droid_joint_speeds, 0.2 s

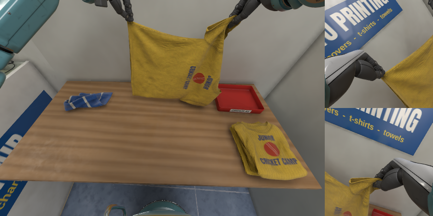R joints 102 53 -73 102 57 -62 70, 620 -223 437, 41 34 -85, 91 -20 36, 0, tips 14 39 125, 22 49 125, 4 46 125. L joints 93 31 -59 78 64 -55 17, 681 118 431, 41 -24 -88, -77 43 -47, 0, tips 14 -47 123, 22 -48 125, 4 -46 124. Torso joints 329. Base. Head 0 50. Camera 138 0 581, 64 0 -77, 0 -100 0

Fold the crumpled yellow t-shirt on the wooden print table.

[-0.03, 0.04, 0.00, 0.07, 0.01, 0.00, 0.02, 1.00, 0.000, 0.000, 0.000, 0.000, 0.000, 0.000, 0.000, 0.000, 0.000, -0.03, 0.05, -0.01, 0.11, -0.02, -0.03, 0.06, 1.00, 0.000, 0.000, 0.000, 0.000, 0.000, 0.000, 0.000, 0.000, 0.000, 0.000, 0.000, 0.000, 0.00, 0.00, 0.00]
